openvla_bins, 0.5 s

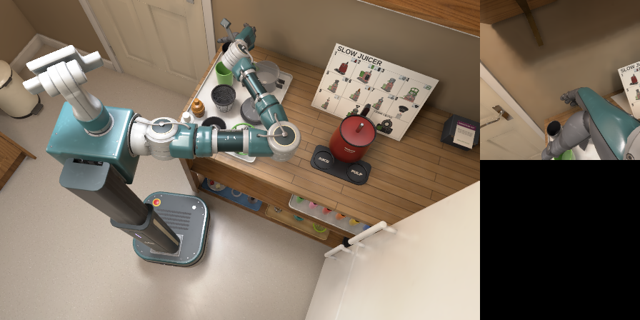R -24 -466 1245, -46 -38 80, 82 -53 23, 96, tips 15 -12 123, 21 106 124, 4 106 125, -13 107 122, -28 104 102. Base. Camera 2151, 0 -39 -92

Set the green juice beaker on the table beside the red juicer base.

128 139 154 128 128 128 255 128 128 128 128 128 128 128 128 128 128 128 128 128 128 128 128 128 128
